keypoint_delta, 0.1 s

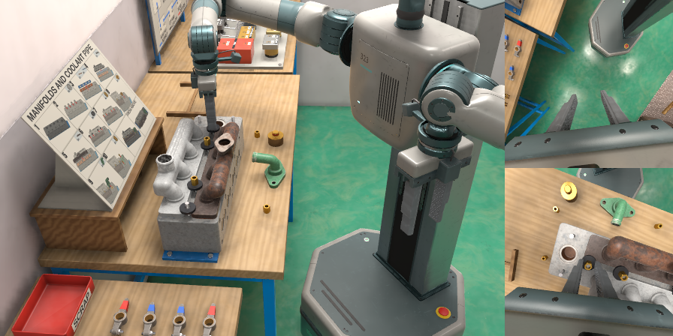R -155 816 1318, 0 100 0, 6 0 -100, 28. L 286 681 726, 0 100 0, 88 0 47, 58. Base. Camera 970, -3 60 80, 100 4 0

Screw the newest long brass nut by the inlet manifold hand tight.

R500501500472499489528499512 L500500500 B500500500
